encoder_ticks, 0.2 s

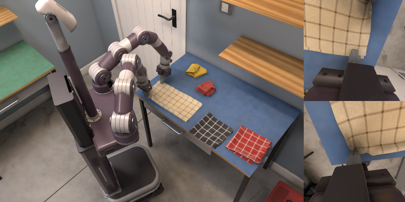R joints -58 52 20 79 -6 28 40, 313 195 774, 6 0 -100, 40 -92 3, 2. L joints 10 59 6 86 5 44 -169, 460 248 781, -23 -10 -97, -42 91 1, 0. Torso joints 677. Base. Camera -21 -922 2066, 20 62 -76, 91 -41 -9
1387,2639,2272,2942,1977,2368,2500,2,2163,2723,2113,3022,2103,2547,126,0,677,0,0,2048

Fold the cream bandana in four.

1387,2639,2273,2942,1976,2367,2502,1,2165,2720,2112,3022,2104,2551,124,3,677,0,0,2048
